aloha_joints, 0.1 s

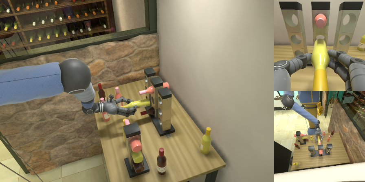R joints 86 -1 -136 90 -43 -78 -88, 892 108 161, 96 2 -27, 1 -100 -6, 38, tips 0 -31 176, 15 30 178, -15 30 177. Torso joints 920. Base. Camera 688 -830 1010, 20 77 -61, 95 -31 -8
[1.499, -0.025, -2.373, 1.563, -0.755, -1.366, -1.529, 0.25, 0.000, -0.031, 0.176, 0.015, 0.030, 0.178, -0.015, 0.030, 0.177, 0.920, 0.000, 0.000, 0.000]

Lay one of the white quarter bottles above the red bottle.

[1.482, -0.044, -2.391, 1.524, -0.761, -1.409, -1.556, 0.15, 0.000, -0.011, 0.170, 0.015, 0.015, 0.173, -0.015, 0.013, 0.173, 0.921, 0.000, 0.000, 0.000]
